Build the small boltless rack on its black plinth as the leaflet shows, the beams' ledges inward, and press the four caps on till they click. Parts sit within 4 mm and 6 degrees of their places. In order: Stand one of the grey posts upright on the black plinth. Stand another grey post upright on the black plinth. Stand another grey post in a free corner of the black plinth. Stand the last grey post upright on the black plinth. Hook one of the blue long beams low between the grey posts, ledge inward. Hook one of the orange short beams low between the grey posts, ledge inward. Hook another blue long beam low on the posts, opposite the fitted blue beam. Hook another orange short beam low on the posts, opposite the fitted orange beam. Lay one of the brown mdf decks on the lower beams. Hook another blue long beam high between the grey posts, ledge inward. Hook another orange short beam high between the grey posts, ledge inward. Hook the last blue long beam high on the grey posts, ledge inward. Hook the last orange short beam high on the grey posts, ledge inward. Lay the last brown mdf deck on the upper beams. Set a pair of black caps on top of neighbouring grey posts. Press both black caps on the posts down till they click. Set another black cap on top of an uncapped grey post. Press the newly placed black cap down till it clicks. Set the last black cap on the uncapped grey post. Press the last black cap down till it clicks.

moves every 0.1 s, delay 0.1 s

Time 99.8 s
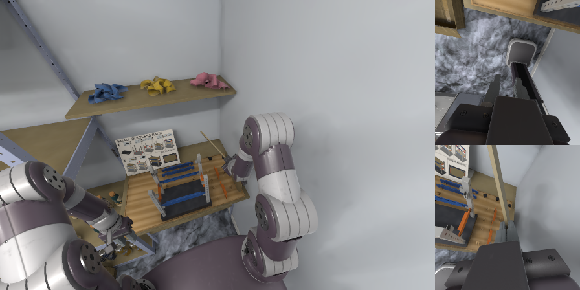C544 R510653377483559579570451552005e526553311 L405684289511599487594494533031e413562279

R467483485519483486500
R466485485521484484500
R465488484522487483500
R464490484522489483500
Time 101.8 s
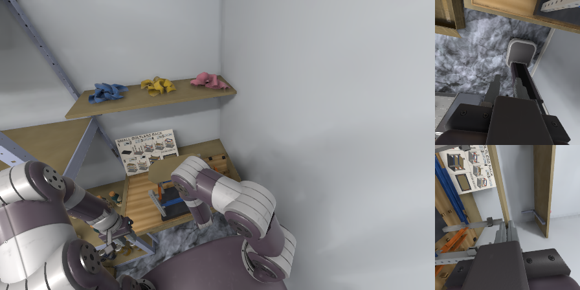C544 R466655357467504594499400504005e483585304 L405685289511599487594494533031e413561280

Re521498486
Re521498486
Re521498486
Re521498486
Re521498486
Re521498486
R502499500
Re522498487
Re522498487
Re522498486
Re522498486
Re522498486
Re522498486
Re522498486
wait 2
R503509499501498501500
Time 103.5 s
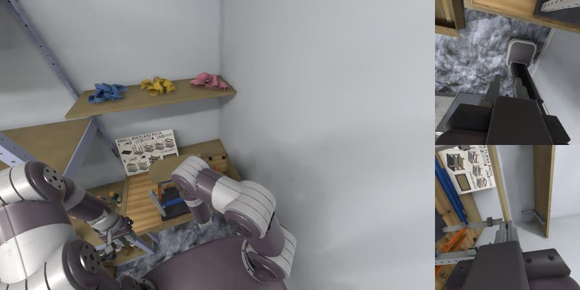C544 R466655357467504594499400504005e483585304 L405685289511599487594494533031e413561280

R504521498502496502500
R504531499
R503537499
R502540499
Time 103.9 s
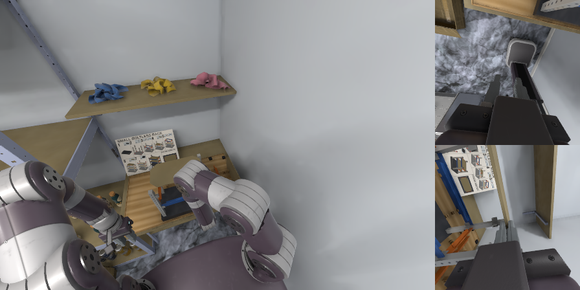C544 R467665357464501593500400502005e480599308 L405684290511599487594494533031e413561280

R501541498
R502539497
R503536496
R503530495500501500500
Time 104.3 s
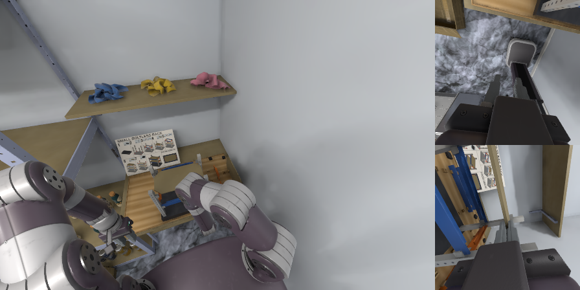C544 R467682357464501593500400502005e478617309 L405685289511599487594494533031e413561279

R503525493500502499500
R503523490500503499500
R503522490500503499500
R502518492500503500500
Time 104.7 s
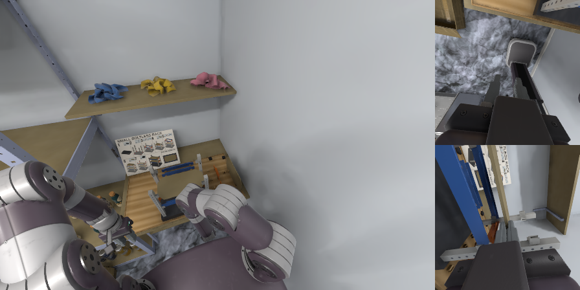C544 R468694354468502595499400501005e476627304 L405685289511599487594494533031e413561279

R502514495
R502512498
R502510499
R502505499
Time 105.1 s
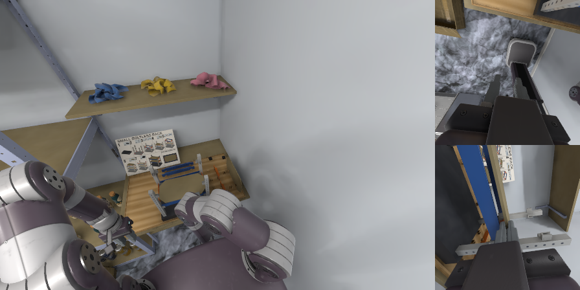C544 R468701353469502595498400502005e476633303 L405685289511599487594494533031e413561280

R502501499
R501499499
hold
hold
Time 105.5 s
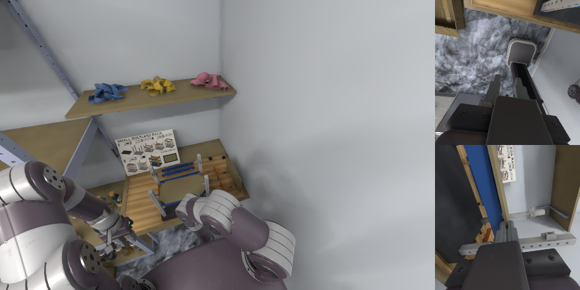C544 R468702353469502595498400502005e476634302 L405685289511599487594494533031e413561280

hold
hold
R502499499500500500510
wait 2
R501499500
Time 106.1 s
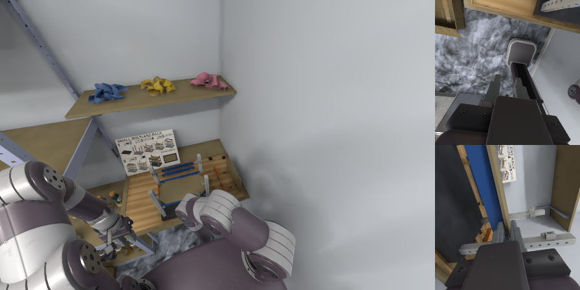C544 R468702353469503595498400502015e476633302 L405685289511599487594494533031e413561280

hold
hold
R502499495500500500509
R503500488
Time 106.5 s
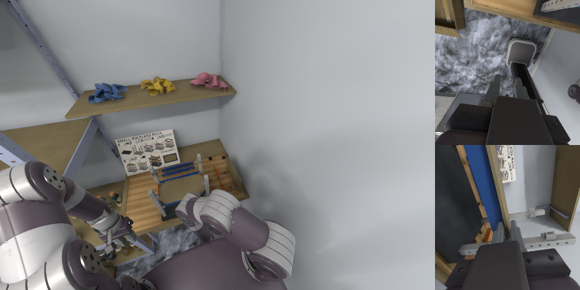C544 R468702352469503595498400502025e476633302 L405685289511599487594494533031e413562279

R497505484500500500517
R486512485500499500500
R479515488500498500500
R478513493500498500500
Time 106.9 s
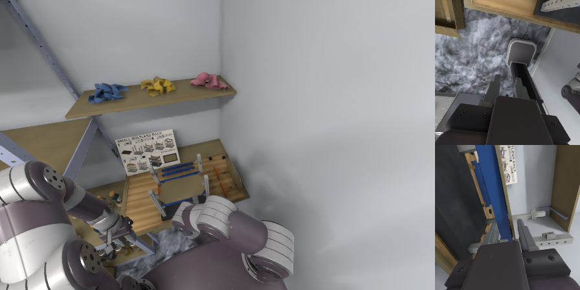C544 R463706347468503595498400502042e473637295 L405684290511599487594494533031e413561280

R484509498
R491503502
R496500504500499500503
R498499505
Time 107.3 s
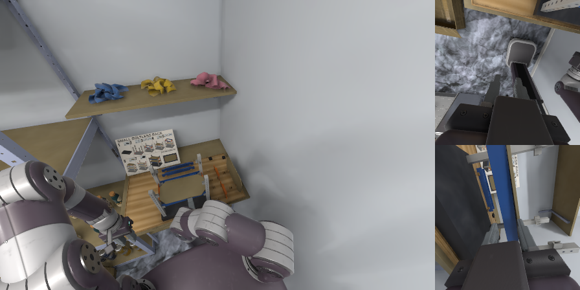C544 R458708347467502594498400502044e472640293 L405685290511599487594494533031e413562280

R499499506
R499499507
R498499506
R499499505
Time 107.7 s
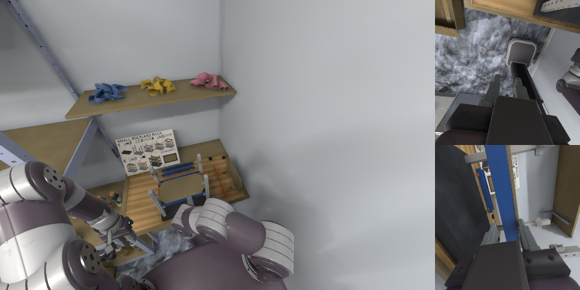C544 R456708350467502594498400502045e473639296 L405685290511599487594494533031e413562280

R499499504
R499499502
R498499499
R498499498
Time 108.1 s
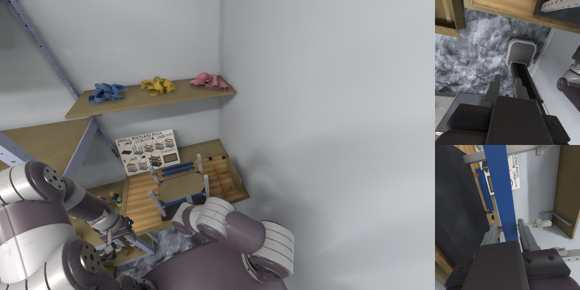C544 R455708351467502594498400502045e473639297 L405685289511599487594494533031e413561280

hold
hold
hold
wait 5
Re495500502 Le500500501
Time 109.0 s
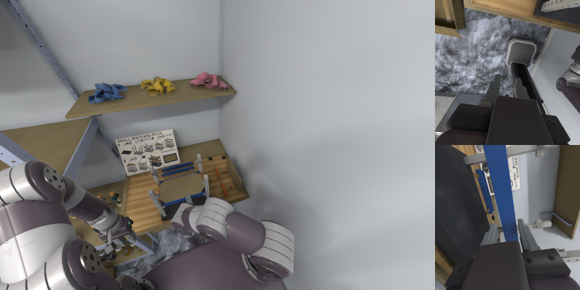C544 R455708351467502594498400502045e472639296 L405685290511599487594494533031e413562280

hold
Re493501502 Le500500501
R503499494
R507499483499500501500
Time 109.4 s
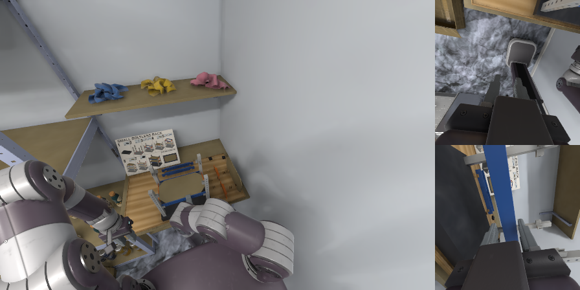C544 R455708351467503594498400502045e470639297 L405684289511599487594494533031e413561280

R508498479499501502500
R506499487e493502490 Le500500501
R503500496e492503500 Le500500502
Re492502503 Le499500502
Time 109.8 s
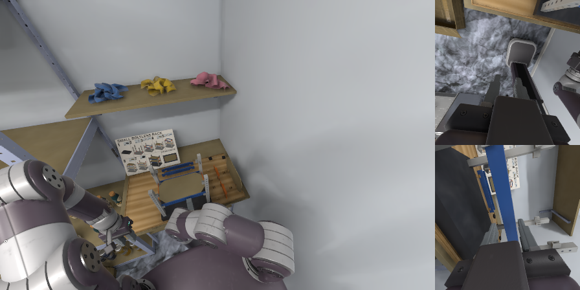C544 R457708345467503594499400503045e468639292 L405684290511599487594494533031e413561280

R502500499499500502504
R507500494495502508500
R513501490491503514505e494495492 Le500500501
R516502492489504517500
